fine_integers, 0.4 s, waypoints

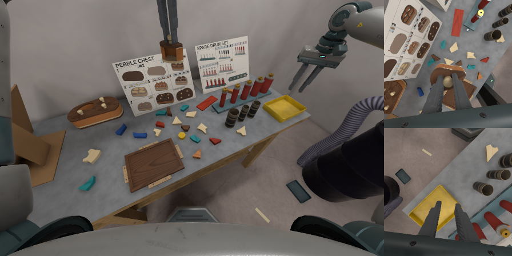R 656 -501 215, 1 1 -100, 44 90 1, 32. L 657 66 419, 0 0 -100, -47 -88 0, 20. Base. Head 0 52. Camera 132 -10 579, 62 0 -79, 0 -100 -1
65560,-50144,21513,7059,30561,100,3200,65656,6557,41904,-30455,7525,32,2000,0,0,0,-8,9016

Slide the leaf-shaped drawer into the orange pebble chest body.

65611,-49494,21780,7047,30558,-33,3200,65703,7315,41863,-30542,7535,-12,0,72,-177,-75,-10,9014
